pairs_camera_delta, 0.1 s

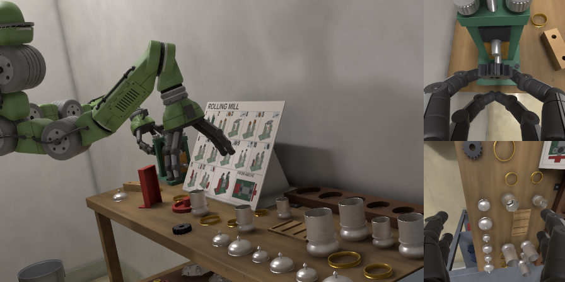R -25 49 1247, 37 92 10, 81 -37 46, 126, tips 18 -74 147, 18 74 147, -18 74 147, -18 -74 147. L -208 31 2042, 51 80 -32, -82 33 -46, 37, tips 19 27 146, 18 -26 146, -18 -4 146, -18 7 146. Base. Camera 430, -17 -97 -16

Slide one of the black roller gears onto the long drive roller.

R: index index_x=+0 index_y=+0 index_z=+0 middle middle_x=+0 middle_y=+0 middle_z=+0 ring ring_x=+0 ring_y=+0 ring_z=+0 | L: position x=+8 y=+38 z=+4 rotation rx=+0.7 ry=+0.0 rz=-0.1 grip=-15 thumb thumb_x=+0 thumb_y=-15 thumb_z=-5 index index_x=+0 index_y=+21 index_z=-8 middle middle_x=+0 middle_y=+21 middle_z=-12 ring ring_x=+0 ring_y=-19 ring_z=-11 | base forward=+0 left=+0 turn_left=+0.0
